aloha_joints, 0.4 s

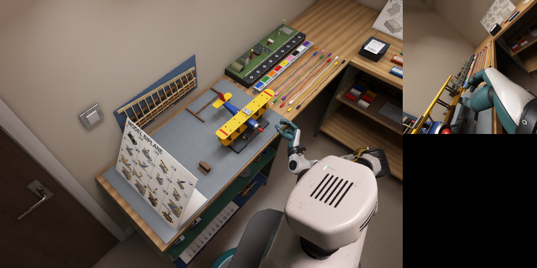R joints -51 50 85 -69 -67 -119, 212 -618 968, 94 -34 -2, -34 -94 0, 20, tips 15 29 125, 24 65 126, 6 65 126, -10 41 66, -21 39 59. Torso joints 449. Base. Camera 105 239 2071, 31 -48 -82, -87 -49 -4
[-0.898, 0.875, 1.476, -1.200, -1.175, -2.083, 0.21, 0.015, 0.029, 0.125, 0.024, 0.065, 0.126, 0.006, 0.065, 0.126, -0.010, 0.041, 0.066, -0.021, 0.039, 0.059, 0.449, 0.000, 0.000, 0.000]

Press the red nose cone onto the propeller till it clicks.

[-0.662, 0.880, 1.127, -1.308, -0.954, -1.935, 0.21, 0.015, 0.030, 0.125, 0.024, 0.065, 0.126, 0.006, 0.065, 0.126, -0.010, 0.040, 0.065, -0.021, 0.039, 0.060, 0.449, 0.000, 0.000, 0.000]
